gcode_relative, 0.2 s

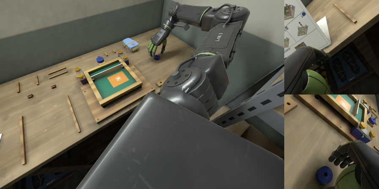R 287 -602 837, 0 0 -100, 39 92 0, 54, tips 15 12 124, 21 81 126, 4 82 126, -12 81 121, -28 84 109. L 329 356 849, 0 0 -100, -91 42 0, 96, tips 15 12 123, 21 -106 124, 4 -106 125, -13 -107 122, -28 -104 102. Base. Head -57 57. Camera 57 -60 1259, 29 -45 -84, -84 -54 0

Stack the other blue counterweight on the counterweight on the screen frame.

T1 G91 G1 X0.7 Y1.2 Z-13.9 A0.2 B-0.2 C0.3 S54.5
T2 G91 G1 X-0.1 Y0.3 Z-0.1
